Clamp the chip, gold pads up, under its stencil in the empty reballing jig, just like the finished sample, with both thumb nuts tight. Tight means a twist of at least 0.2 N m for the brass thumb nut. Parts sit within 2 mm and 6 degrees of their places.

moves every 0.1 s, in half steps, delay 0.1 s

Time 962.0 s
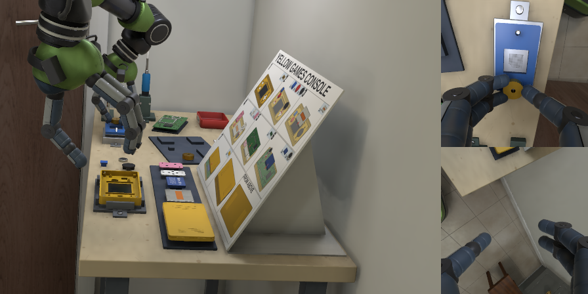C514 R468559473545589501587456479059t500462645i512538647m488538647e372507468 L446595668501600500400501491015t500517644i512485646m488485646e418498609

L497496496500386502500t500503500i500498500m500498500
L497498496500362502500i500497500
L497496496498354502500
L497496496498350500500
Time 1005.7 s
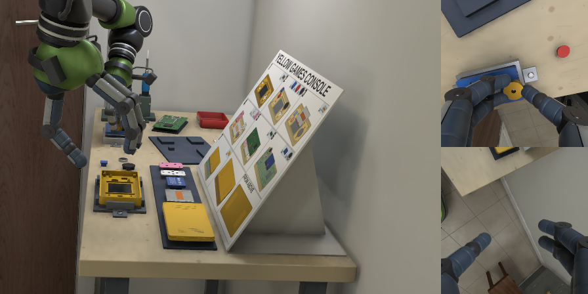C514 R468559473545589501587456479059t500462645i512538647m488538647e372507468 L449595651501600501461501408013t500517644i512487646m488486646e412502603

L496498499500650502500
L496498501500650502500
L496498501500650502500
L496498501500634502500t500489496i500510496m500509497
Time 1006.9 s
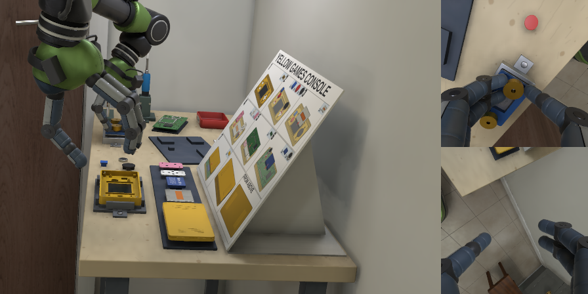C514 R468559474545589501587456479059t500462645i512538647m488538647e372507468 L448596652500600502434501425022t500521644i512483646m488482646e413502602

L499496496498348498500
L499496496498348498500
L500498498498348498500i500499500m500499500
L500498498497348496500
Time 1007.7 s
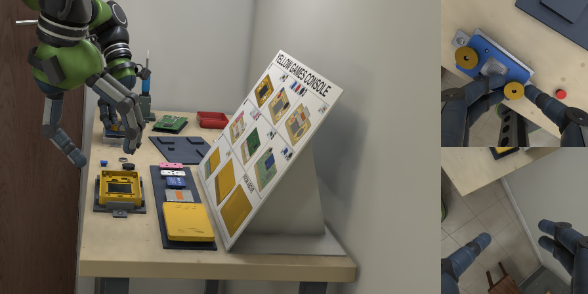C514 R468559473545589501587456479059t500462645i512538647m488538647e372507468 L449595652499600500579501439023t500520644i512479646m488480646e400506589

L500498500502350498500
L498498500502352498500t500502501i500503500m500504500
L498498500504362497500i500504500
L498498500504376497500i500504500m500504500
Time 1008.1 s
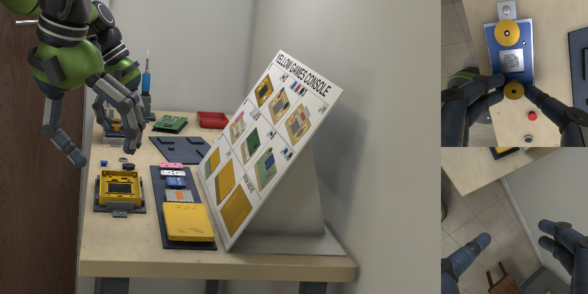C514 R468559473545589501587456479059t500462645i512538647m488538647e372507468 L449595652498600499599502515023t500521645i512480646m488481646e394507578

L500498500504406497500i500504500m500503500
L500498500504468497500t500495499i500502499m500503499
L500498500502530498500t500488496i500507497m500508497
L500498500502582498500t500481492i500512495m500513495
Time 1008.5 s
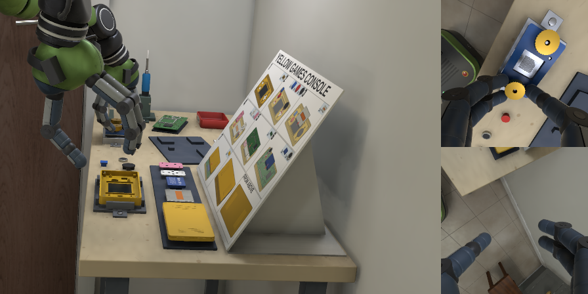C514 R468559473545589501587456479059t500462645i512538647m488538647e372507468 L449595652499600500583501555019t500520645i512485646m488485646e392507574

L500498498500616500500i500512496m500513495
L500498498500636498500t500483493
L500498498500646498500
L500496498499650496500
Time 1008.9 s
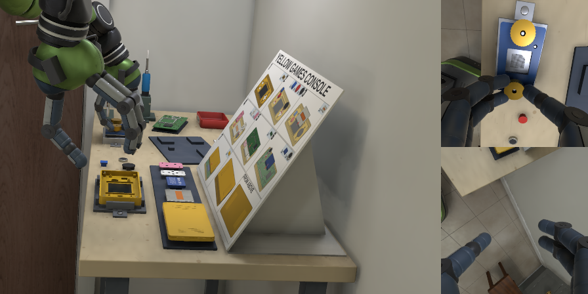C514 R468559473545589501587456479059t500462645i512538647m488538647e372507468 L449596652498600500600502499015t500518644i512486645m488487645e396507582

L498496498497652496500
L498496498498652498500
L498496498498652498500
L497498496496652501500
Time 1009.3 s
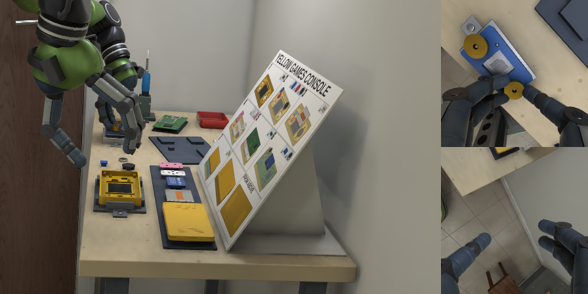C514 R468559473545589501587456479059t500462645i512538647m488538647e372507468 L449596651500600502568502427014t500518644i512485645m488487645e402505594

L497496496496652501500i500513495
L497496496496652503500
L496496499496652503500
L496496499496652503500
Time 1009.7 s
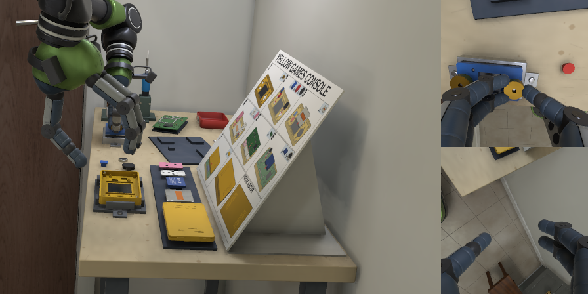C514 R468559473545589501587456479059t500462645i512538647m488538647e372507468 L448596652501600502494502400014t500517644i512485646m488487645e410502602

L496496499498650502500
L496496499498650502500
L496498499498650502500
L496498499498650502500
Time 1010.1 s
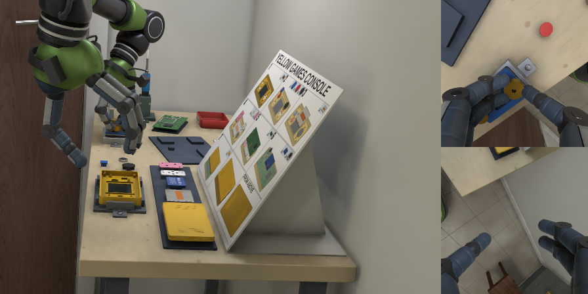C514 R468559473545589501587456479059t500462645i512538647m488538647e372507468 L448596652501600501423502436014t500517644i512485646m488487645e413502601

L496498499500650502500
L496496499501610504500t500492497i500508497m500506498
L495496497501524504500t500499500i500501500m500501500
L495498497500440502500t500502500i500499500m500499500
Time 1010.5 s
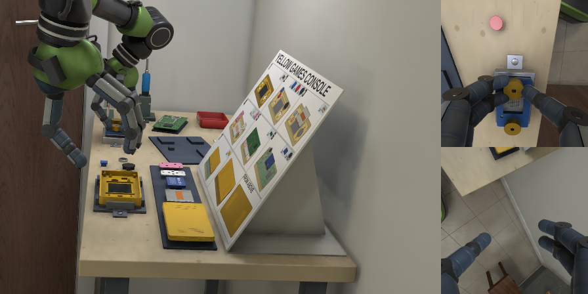C514 R468559473545589501587456479059t500462645i512538647m488538647e372507468 L448596652501600500400501503015t500517644i512485646m488487646e411504595

L497498496500384500500t500503500i500498500m500498500
L497498496500362500500t500503500
L497498496498354500500m500500499
L497498496498350500500t500501500
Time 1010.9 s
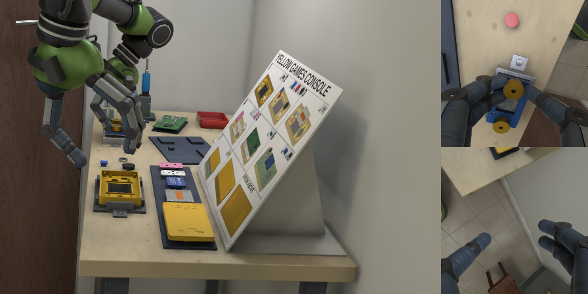C514 R468559473545589501587456479059t500462645i512538647m488538647e372507468 L448596652501600501414501449021t500521644i512483646m488484646e413502601

L497496496498350500500t500498500i500499500
L497496496498350500500i500498500
L499496496498350498500i500499500
L500498498498350498500
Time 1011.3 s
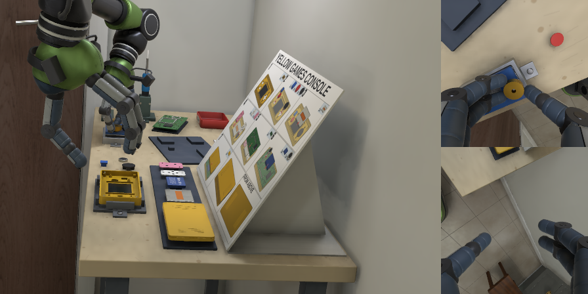C514 R468559473545589501587456479059t500462645i512538647m488538647e372507468 L448596651500600501477501403020t500519644i512482646m488483645e410502602

L500498498498350498500
L500498498498350498500
L500496498500350498500
L500496498500350498500t500499499
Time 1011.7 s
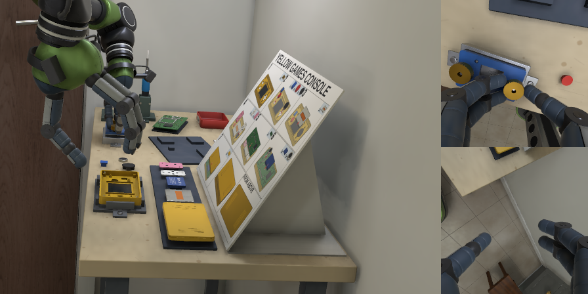C514 R468559473545589501587456479059t500462645i512538647m488538647e372507468 L449596652499600501555501417020t500520644i512481646m488483645e403505594

L498496500500350498500
L498498500502350498500
L498498500502350498500
L498498500504356497500t500504502i500503501m500497501
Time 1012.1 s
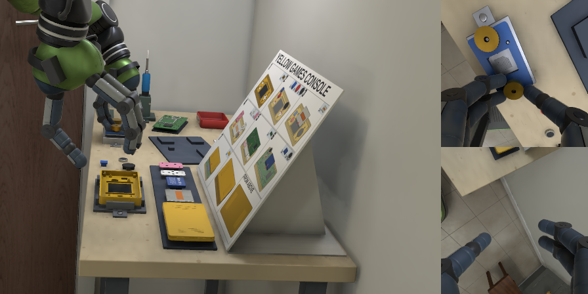C514 R468559473545589501587456479059t500462645i512538647m488538647e372507468 L449596652498600499599501483020t500519644i512481646m488483645e396507582

L498498500504368497500
L498498500504380497500i500503500
L498498502504408497500t500496499i500502499m500503499
L500498502504444497500t500488496i500507497m500510497
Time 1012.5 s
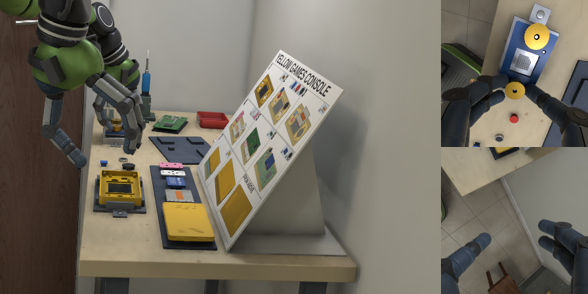C514 R468559473545589501587456479059t500462645i512538647m488538647e372507468 L449595652499600499585502552023t500522645i512484646m488481646e392507574

Lt500482493i500512495m500515495
hold
Lt500485494i500512495m500511496
hold
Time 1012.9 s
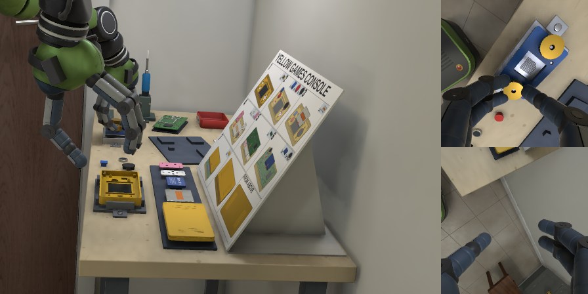C514 R468559473545589501587456479059t500462645i512538647m488538647e372507468 L449596652500600500575500566014t500517643i512486645m488486645e392507573

hold
L498498498500520500500
L498498498500550500500
L498498498500580500500
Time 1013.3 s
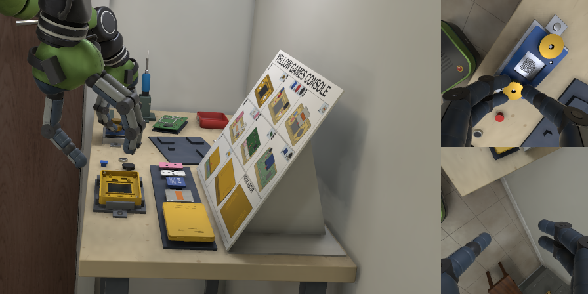C514 R468559473545589501587456479059t500462645i512538647m488538647e372507468 L449596652500600500581500559013t500517643i512486645m488486645e392507574

L498498498500608500500
L500498498500628498500
L500498498500642498500
L497498496499648496500
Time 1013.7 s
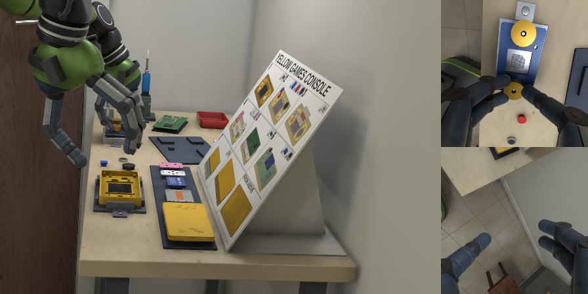C514 R468559473545589501587456479059t500462645i512538647m488538647e372507468 L449596652498600500600502501013t500517644i512487645m488487645e396507580

L497498496499650496500
L497498496498652498500
L497498496498652500500
L495498497496652501500
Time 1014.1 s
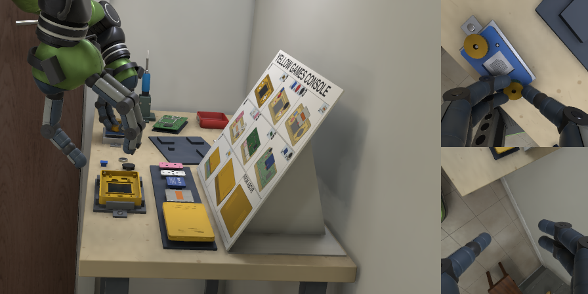C514 R468559473545589501587456479059t500462645i512538647m488538647e372507468 L449596652500600502570502428013t500517643i512487645m488487645e401506592

L495498497496650501500
L495498497496650501500
L495498497496650503500
L494498499498652502500
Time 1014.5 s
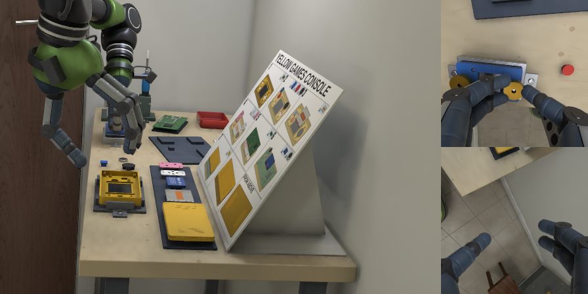C514 R468559473545589501587456479059t500462645i512538647m488538647e372507468 L449596651501600501496502400013t500517643i512487645m488487645e409503601

L494498499498652502500
L494498499498650502500
L494498499499650504500
L496498501501650504500
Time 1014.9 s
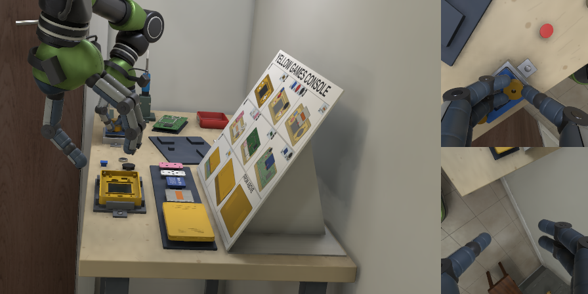C514 R468559473545589501587456479059t500462645i512538647m488538647e372507468 L448596652501600500418501443013t500517643i512486645m488487645e413502602

L496498501500650502500
L496498501500644502500t500488496i500510497m500509497
L496498501500578502500t500495498i500504499m500504499
L496498499500490502500t500501500i500499500m500499500
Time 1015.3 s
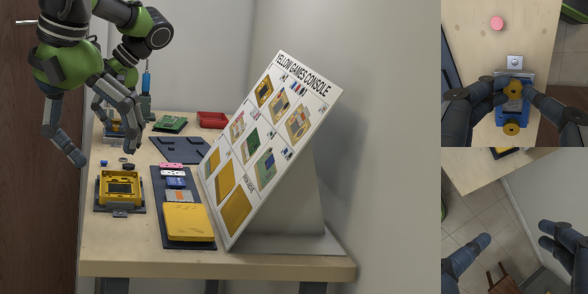C514 R468559473545589501587456479059t500462645i512538647m488538647e372507468 L448596652501600500400501503014t500517644i512486646m488486645e411504595

L498498498500412502500t500502500i500499500m500499500
L498498498500372500500t500503500i500498499m500498499
L497498496498356500500
L497498496498350500500
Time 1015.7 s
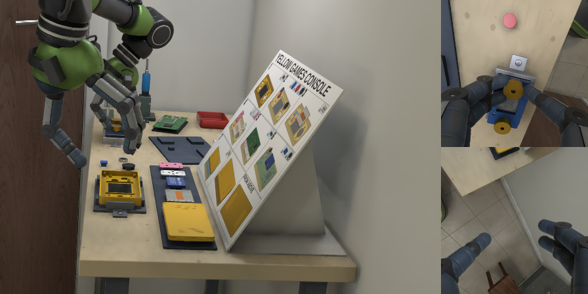C514 R468559473545589501587456479059t500462645i512538647m488538647e372507468 L448596652501600501412501452020t500520644i512483645m488483645e413502600

L497498496498348500500
L497496496498348500500
L497496496498350500500
L499496496498350498500
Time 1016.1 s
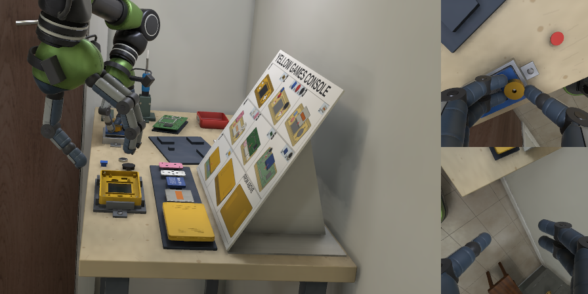C514 R468559473545589501587456479059t500462645i512538647m488538647e372507468 L448596652500600502476501403020t500520644i512483645m488483644e410502602

L500498498498350498500
L500498498498350498500
L500498498498350498500i500498501m500498501
L500496498499350496500t500500501i500497501
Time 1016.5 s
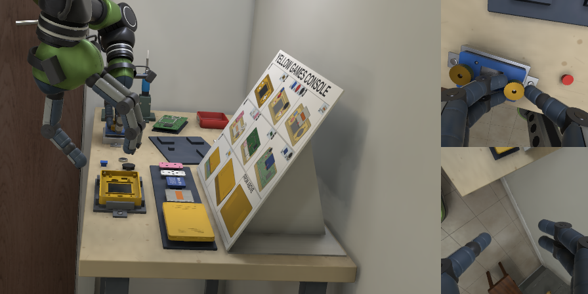C514 R468559473545589501587456479059t500462645i512538647m488538647e372507468 L449596652499600501553501415021t500520644i512483645m488483645e404505596

L500496498499350496500m500498501
L498498498502348498500
L498498500502350498500t500501501i500498501m500498501
L498498502502350498500t500502501i500500501m500500501
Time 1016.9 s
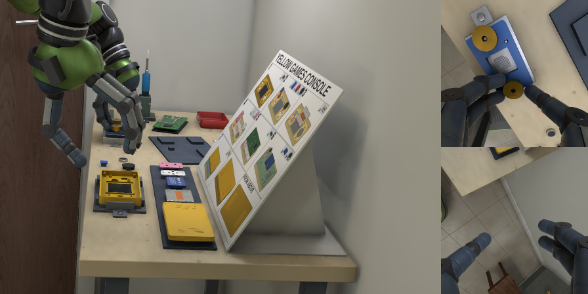C514 R468559473545589501587456479059t500462645i512538647m488538647e372507468 L449596650498600499598501481025t500522645i512481645m488481646e397507583

L500498510504360497500i500498501m500503501
L499498518506372499500
L500498528508392499500m500504500
L497498535508450499500t500492497i500505499m500504498
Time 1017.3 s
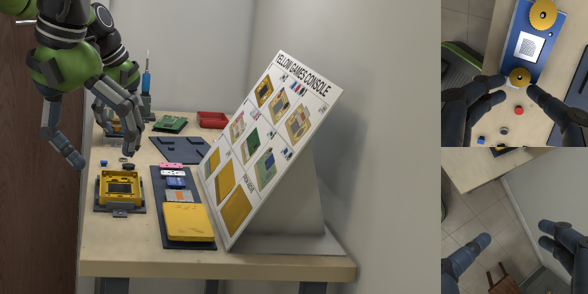C514 R468560471545589501587457478059t500462645i512538647m488538647e372507468 L450596646500600496588502548024t500523645i512479646m488484647e392507574

L494500537508514499500t500485495i500511497m500509497
L493504517502570500500t500482493i500515495m500512495
L496502503502608502500t500487495i500510497m500509497
L498500498504632499500t500486495i500509497m500511496
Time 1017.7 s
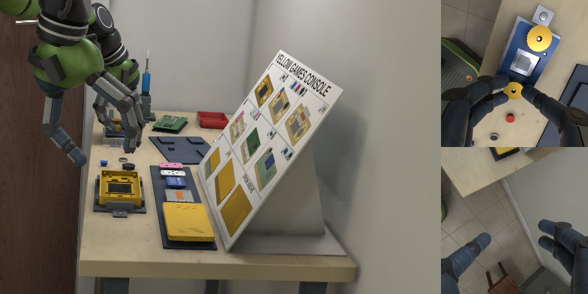C514 R468559474545589501587456479059t500462645i512538647m488538647e372507468 L449596652500600498595501531014t500517643i512487645m488486645e393507577

L498498498504646499500i500507498
L498500498502652498500t500485494
L496500499500652498500i500508497
L496500499498652498500
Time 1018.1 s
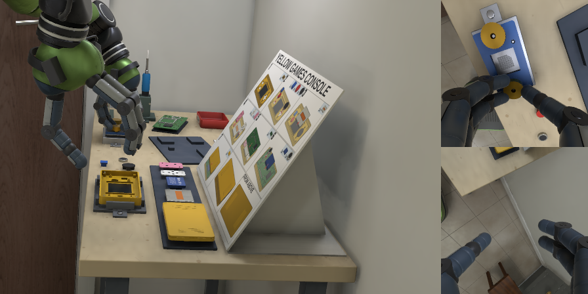C514 R468559473545589501587456479059t500462645i512538647m488538647e372507468 L449596651499600501589501455013t500516643i512486645m488487645e399506587

L496500499498654500500
L496500499498654500500
L496498499498654502500
L496498499498652502500
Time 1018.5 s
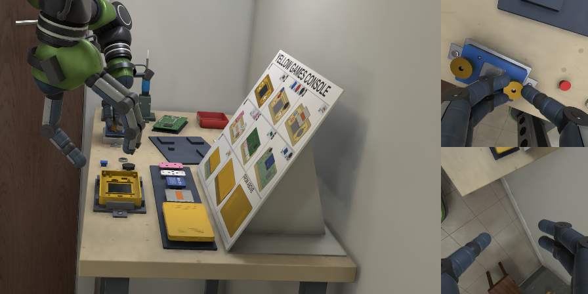C514 R468559473545589501587456479059t500462645i512538647m488538647e372507468 L449596651501600502528502404013t500516643i512486645m488487645e406504598

L496500499496652503500
L496500499496652503500
L496498499498654502500
L496498499499654504500
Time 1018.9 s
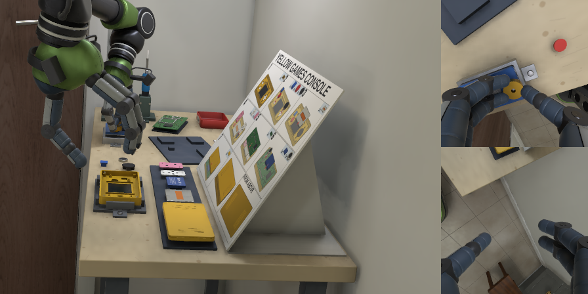C514 R468559473545589501587456479059t500462645i512538647m488538647e372507468 L448596651502600501450502413013t500516643i512486645m488487645e412502603

L496498501501654504500
L496500501501654504500
L496500501501652504500
L496498501501626504500t500491497i500506498m500508497
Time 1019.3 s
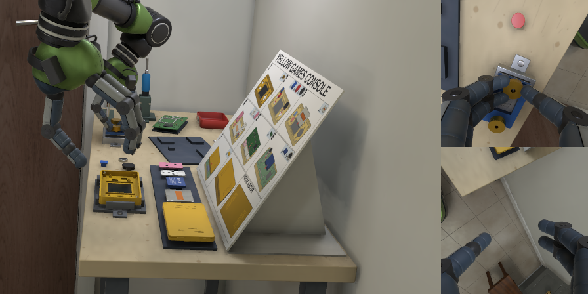C514 R468559473545589501587456479059t500462645i512538647m488538647e372507468 L448596652502600500403502477013t500516643i512486645m488487645e412503597

L496498499501546504500t500498499i500501499m500502499
L496500499500460502500t500501500i500499500m500499500
L497500496500396502500t500503500i500498500m500498500
L497500496500366500500i500498500
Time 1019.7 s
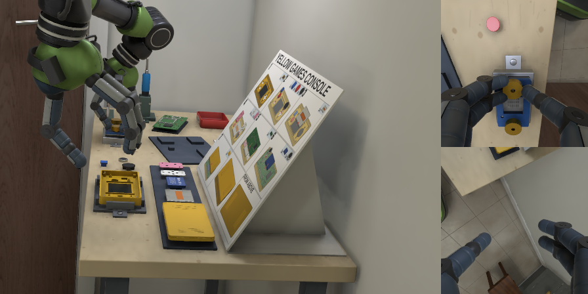C514 R468559473545589501587456479059t500462645i512538647m488538647e372507468 L448596652501600501402501479017t500518643i512484645m488484646e412503597

L497498496498356500500
L497498496498352500500
L497498496496350501500
L497498496496350501500
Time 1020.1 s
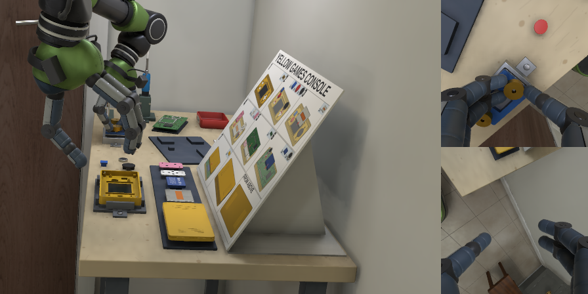C514 R468559473545589501587456479059t500462645i512538647m488538647e372507468 L449596652501600501446502416020t500520643i512483645m488483645e412501603

L497498496498350500500
L500498498498350498500
L500498498498350498500
L500498498498350498500
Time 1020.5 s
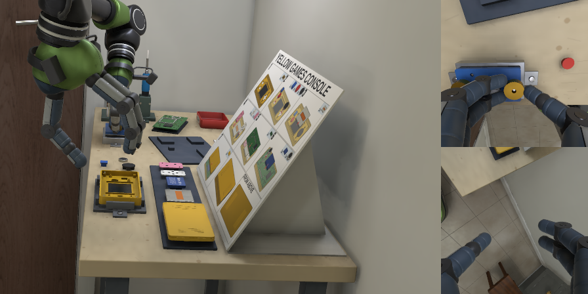C514 R468559473545589501587456479059t500462645i512538647m488538647e372507468 L449596652500600501524501403020t500520643i512482645m488484645e407503600

L500498498500350498500
L498498498500350498500
L498498498500350498500
L498498498500350498500
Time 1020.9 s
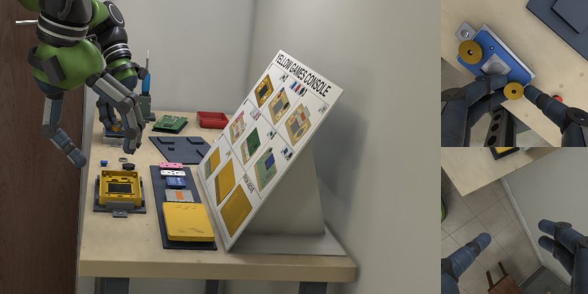C514 R468559473545589501587456479059t500462645i512538647m488538647e372507468 L449596652499600500587501450020t500520643i512482645m488483645e400506589

L498498500502350498500
L498498500504354497500t500505502i500502501m500502501
L498498502504364497500
L498498502504378497500i500502501
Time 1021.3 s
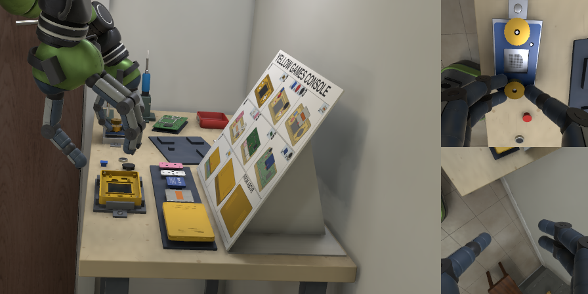C514 R468559473545589501587456479059t500462645i512538647m488538647e372507468 L449596651499600498596502527021t500522644i512483646m488485646e394507577

L500500502504402497500t500498500i500501500m500501500
L500500502504438499500t500490498i500506498m500506498
L501500504504468499500t500483494i500511495m500512495
Lt500484493i500512495m500513494
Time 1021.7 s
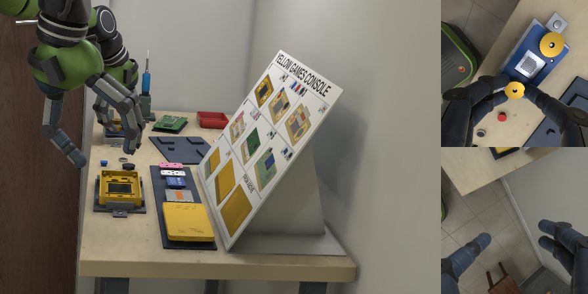C514 R468559473545589501587456479059t500462645i512538647m488538647e372507468 L449596652500600499576501565015t500518644i512486645m488487646e392507574

L498498502t500486495i500511496m500512495
Li500512496m500513495
Lt500486495m500514495
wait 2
L498498500500532500500
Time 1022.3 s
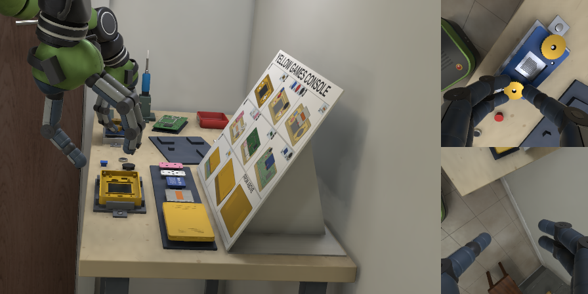C514 R468559473545589501587456479059t500462645i512538647m488538647e372507468 L449596652500600500575500566014t500517644i512487645m488487646e392507573

L498498500500564500500
L500498500500596500500
L500498500502618500500
L500498498502636498500
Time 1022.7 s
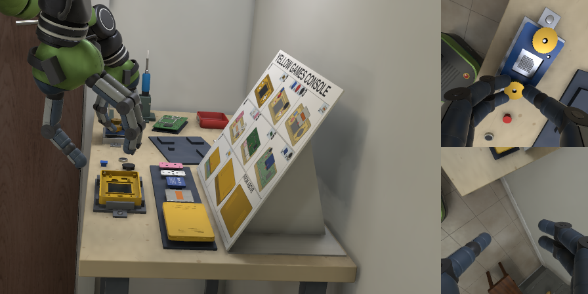C514 R468559473545589501587456479059t500462645i512538647m488538647e372507468 L449596652499600499592501539013t500518644i512487645m488488646e394507577

L500498498499646496500
L500498498497650496500
L500498498498652498500
L498498498498652498500
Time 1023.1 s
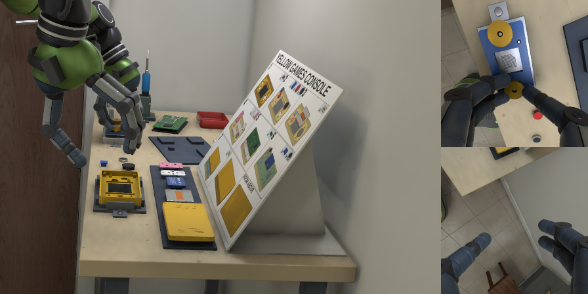C514 R468559473545589501587456479059t500462645i512538647m488538647e372507468 L449596652499600501593501464013t500518644i512487646m488488646e399506587

L498498498498654498500
L497498496496652499500
L497498496496652501500
L497498496496652501500
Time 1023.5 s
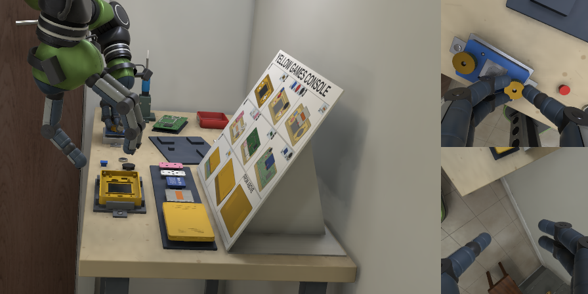C514 R468559473545589501587456479059t500462645i512538647m488538647e372507468 L449596652500600502538502407013t500518644i512487645m488488645e406504599

L495498497496652501500
L495498497498652502500
L495498497498652502500
L495498497498652502500
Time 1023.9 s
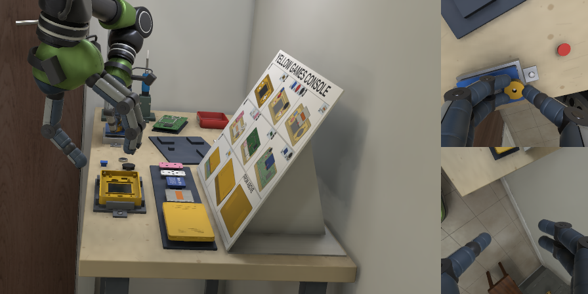C514 R468559473545589501587456479059t500462645i512538647m488538647e372507468 L449596652501600502449502414013t500518644i512487645m488488645e412502603

L496498499498650502500
L496498499499650504500
L496500499501650504500
L494498499501624504500t500490497i500508497m500508497
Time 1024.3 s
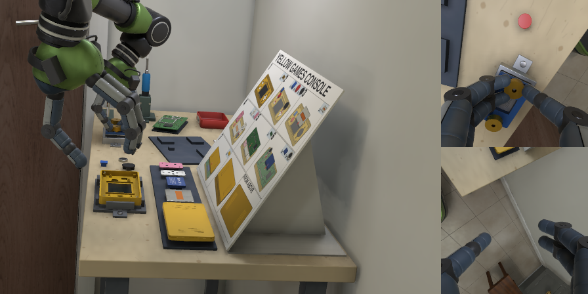C514 R468559473545589501587456479059t500462645i512538647m488538647e372507468 L449596652501600500405501468013t500518644i512487646m488488646e413503598

L493498497500544502500t500498499i500502499m500502499
L495500497500458502500t500501500i500499500m500499500
L495500497500394500500t500503500i500499500m500498500
L495500497500372500500t500504500i500497500m500498500
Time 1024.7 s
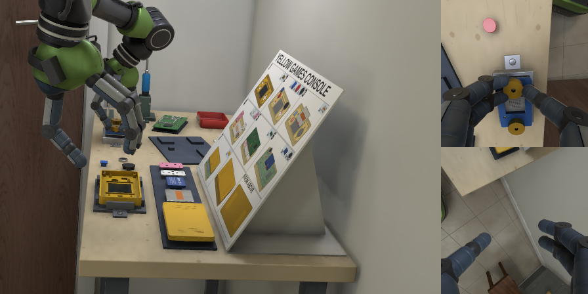C514 R468559473545589501587456479059t500462645i512538647m488538647e372507468 L448596652501600501402501481017t500519644i512485646m488485646e413503597

L495500497498388500500
L496500499498412502500t500501500
L495500497498432500500t500498500
L498500498498442500500i500499500
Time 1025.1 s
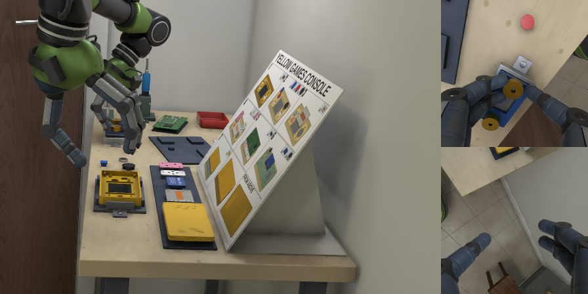C514 R468559473545589501587456479059t500462645i512538647m488538647e372507468 L448596652500600501422501437022t500522644i512483646m488483646e414501602

L497500496498446500500t500498500
L497500496498438500500
L497500496500412500500
L498500498500384500500
